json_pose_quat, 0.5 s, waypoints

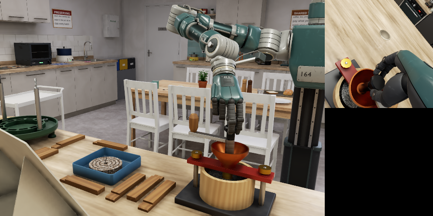R 513 -177 1130, -5 4 -100, 92 40 -3, 29, tips 12 24 124, 24 67 125, 5 69 125, -10 43 56, -22 42 51. Base. Camera 1236 -16 1357, -86 -44 -24, -46 89 1
{"arm": {"position": [0.513, -0.177, 1.130], "rotation": [0.032, -0.548, -0.836, -0.004], "gripper": 0.029, "thumb": [0.012, 0.024, 0.124], "index": [0.024, 0.067, 0.125], "middle": [0.005, 0.069, 0.125], "ring": [-0.010, 0.043, 0.056], "little": [-0.022, 0.042, 0.051]}, "base": [0.000, 0.000, 0.000]}

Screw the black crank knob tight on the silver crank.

{"arm": {"position": [0.514, -0.178, 1.128], "rotation": [0.019, -0.872, -0.488, -0.008], "gripper": 0.014, "thumb": [0.020, 0.053, 0.115], "index": [0.022, 0.056, 0.122], "middle": [0.005, 0.056, 0.121], "little": [-0.021, 0.041, 0.052]}}
